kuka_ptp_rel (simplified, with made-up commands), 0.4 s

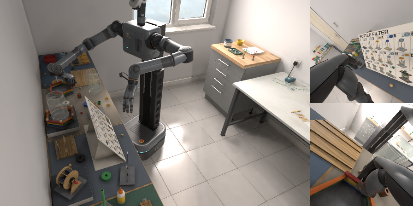R joints 38 48 -40 55 84 -106 -144, 487 -421 59, 0 -1 -100, -87 50 0, 4, tips 17 36 123, 24 57 125, 6 57 124, -14 43 56. L joints 50 91 -55 111 -121 67 -108, 544 340 271, -1 1 -100, -87 -50 0, 96, tips 17 13 122, 29 -106 123, 6 -107 125, -18 -107 121. Torso joints 769. Base. Camera 1332 1135 1143, -64 -47 -61, -63 78 6

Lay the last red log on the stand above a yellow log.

R: PTP_REL {A1 0.22, A2 -0.59, A3 -0.31, A4 -1.22, A5 -0.33, A6 0.42, A7 -0.67}
R: GRIP(0.0)
